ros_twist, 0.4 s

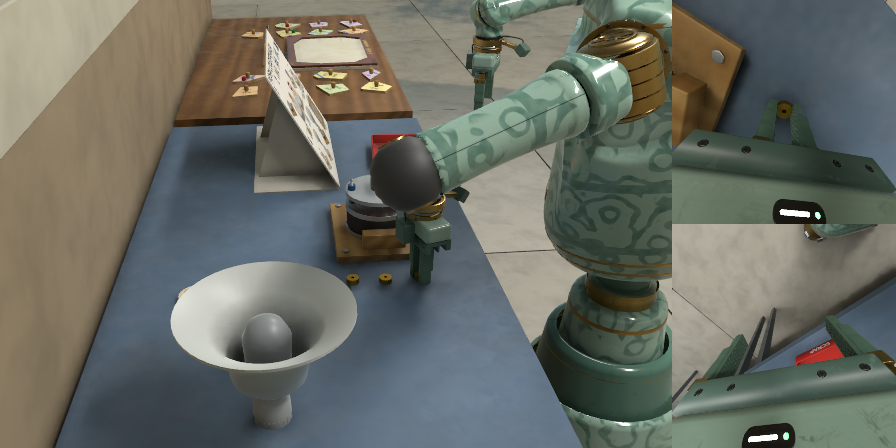R 353 -433 136, 0 0 -100, 0 100 0, 110. L 338 176 14, 0 0 -100, -69 72 0, 19. Base. Camera 86 1215 688, 32 -82 -47, -93 -36 -1

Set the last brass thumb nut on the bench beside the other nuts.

right_twist: {linear: {x: 0.000, y: 0.000, z: 0.000}, angular: {x: 0.00, y: 0.00, z: 0.00}}
right_gripper: {position: 0.110}
left_twist: {linear: {x: -0.002, y: 0.000, z: -0.004}, angular: {x: 0.00, y: 0.01, z: 0.00}}
left_gripper: {position: 0.034}
cmd_vel: {linear: {x: 0.000, y: 0.000}, angular: {z: 0.000}}
